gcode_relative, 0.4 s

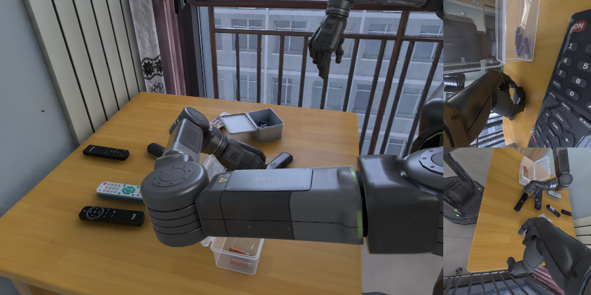R 448 -271 189, 0 -26 -97, 0 97 -26, 41, tips 15 8 117, 15 85 118, 7 44 74, -10 40 66, -21 39 59. L 447 63 13, -4 -64 -77, 100 -7 0, 16, tips 15 -28 124, 15 -74 125, 6 -43 66, -9 -40 59, -21 -40 53. Base. Camera 51 588 573, 57 -58 -58, -74 -67 -5

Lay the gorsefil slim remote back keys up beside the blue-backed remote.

T1 G91 G1 X0.0 Y0.0 Z0.0 A0.0 B0.0 C0.0 S41.1
T2 G91 G1 X-0.1 Y-4.8 Z31.7 A-1.8 B0.0 C0.0 S1.7
T2 M100 (thumb) -0.1 4.5 1.3
T2 M100 (index) 0.3 -4.3 0.8
T2 M100 (middle) 0.0 -1.0 -0.7
T2 M100 (ring) -1.1 -2.2 -0.9
T2 M100 (little) -0.3 -0.9 -1.0
